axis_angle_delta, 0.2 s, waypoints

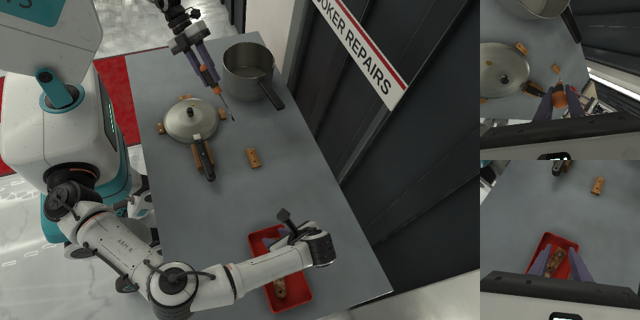R 498 -380 79, -11 41 -90, 97 26 0, 45. L 452 112 236, 30 -66 -69, 71 -33 62, 29. Base. Camera 301 -604 971, 17 48 -86, 95 -30 2

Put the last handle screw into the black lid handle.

right position: 0.1 -0.1 -0.8; rotation: -0.92 -0.39 0.04 0.5
left position: 0.0 0.1 0.0; rotation: 0.43 0.56 0.71 0.6; gripper: 1.9
base: -0.1 0.0 0.0
